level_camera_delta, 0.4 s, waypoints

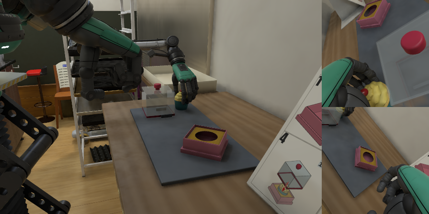R -79 125 390, 2 100 2, 77 -3 64, 20, tips 17 22 107, 17 72 107, 7 43 74, -10 40 66, -21 39 59. L 76 289 888, 0 100 0, -40 0 92, 49, tips 15 -15 125, 21 -78 125, 4 -79 125, -12 -74 122, -27 -76 109. Base. Camera 341, 0 34 94, 100 1 0

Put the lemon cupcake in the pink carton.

R500500500t500500500m500500500r500500499l500500500 L501467493500494500484t500491499i500505500m500502500r500501500l499502500 B500500500
